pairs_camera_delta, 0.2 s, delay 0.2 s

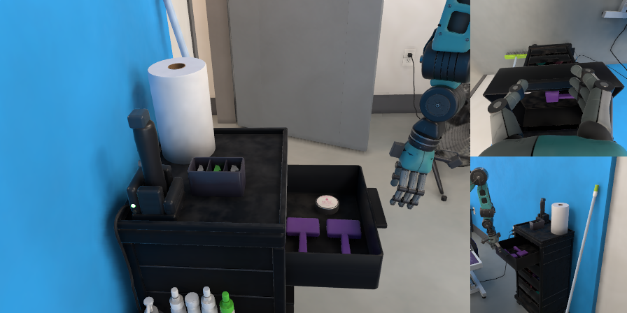R 371 78 943, -18 83 52, -11 51 -85, 63, tips 0 -39 122, 19 39 123, 0 38 123, -19 39 123. Camera 1380, -7 -85 -52

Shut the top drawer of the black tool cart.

position x=+9 y=+42 z=+18 rotation rx=+0.1 ry=-9.3 rz=-2.0 grip=+3 thumb thumb_x=+0 thumb_y=-2 thumb_z=+0 index index_x=+0 index_y=+1 index_z=+0 middle middle_x=+0 middle_y=+1 middle_z=+0 ring ring_x=+0 ring_y=+1 ring_z=+0
